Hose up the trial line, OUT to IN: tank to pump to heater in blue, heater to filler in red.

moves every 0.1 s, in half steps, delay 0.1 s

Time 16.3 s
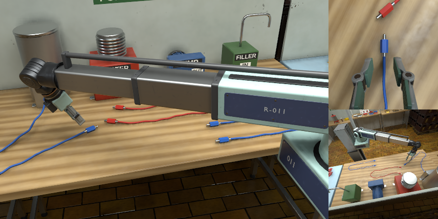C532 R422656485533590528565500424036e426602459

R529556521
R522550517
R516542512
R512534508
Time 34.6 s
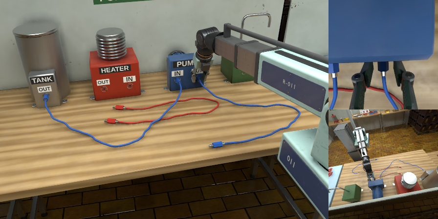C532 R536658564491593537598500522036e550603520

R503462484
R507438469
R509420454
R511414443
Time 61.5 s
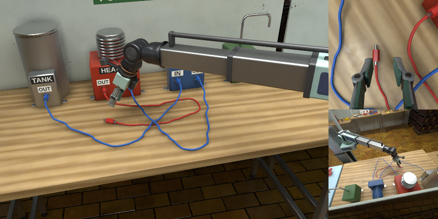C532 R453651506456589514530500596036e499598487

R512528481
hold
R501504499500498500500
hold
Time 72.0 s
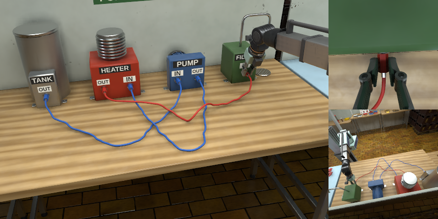C532 R590657576491590543598500521018e606604530

R494502527
hold
hold
R497502516
R500502506
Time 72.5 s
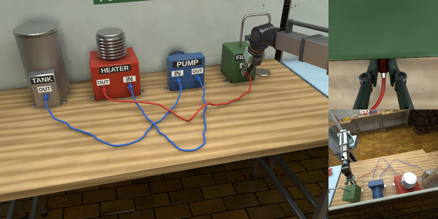C532 R590658577491590542598500521018e606604531

R500502500
R503502497
R503502497
hold
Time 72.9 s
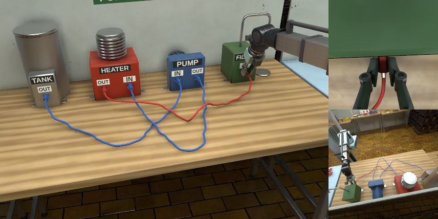C532 R590658577490590544598500521018e606604529

hold
hold
R503502497500502500518
hold
hold
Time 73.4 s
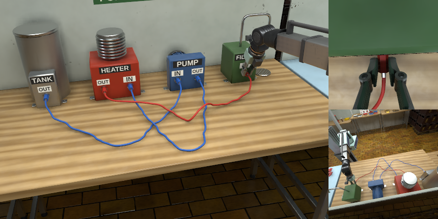C532 R590658577490589544598500521018e606604529

hold
hold
hold
R501486493
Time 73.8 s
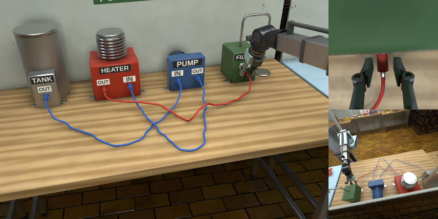C532 R591658576491589544598500520036e606605528

R503464481
R507440466
R510422450
R513414441
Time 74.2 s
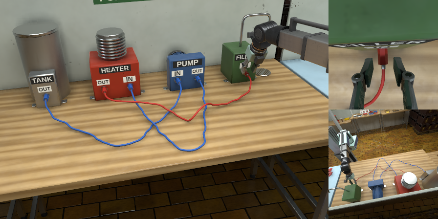C532 R591652573491589544598500521036e607601526

R514414437
R514418437
R514426440
R513434444
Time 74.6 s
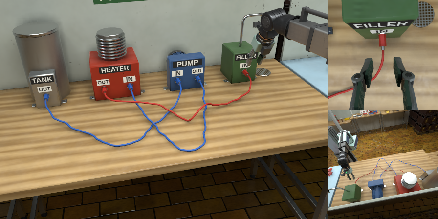C532 R594638563491589544598500520036e609589516

R512444451
R508458464
R503476479
hold
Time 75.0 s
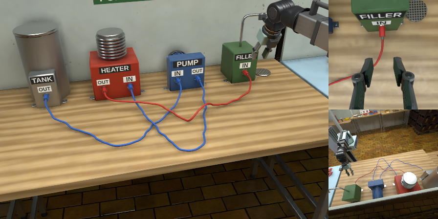C532 R596628555491589544598500521036e612581508

R500498497
hold
hold
hold
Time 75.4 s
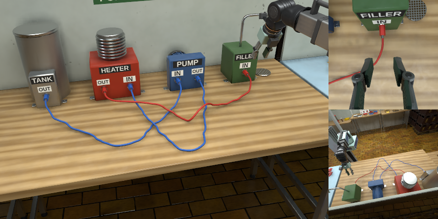C532 R596628554491589544598500521036e612580507

hold
hold
hold
hold
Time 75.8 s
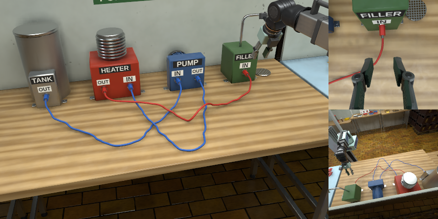C532 R596628554491589544598500520036e612580507

done
